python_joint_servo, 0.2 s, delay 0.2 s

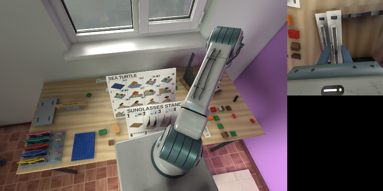R joints 41 62 -13 79 18 41 20, 460 -455 103, 0 0 -100, 99 17 0, 32. Torso joints 596. Base. Head -14 57. Camera -8 132 871, 52 -13 -84, -25 -97 0
arm.servo_j([0.714, 1.086, -0.222, 1.377, 0.308, 0.710, 0.344])
arm.gripper.move(0.032)
torso.move(0.596)
base.move(0.000, 0.000, 0.000)
head.move(-0.250, 0.999)

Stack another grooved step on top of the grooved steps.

arm.servo_j([0.630, 0.915, -0.242, 1.468, 0.325, 0.773, 0.442])
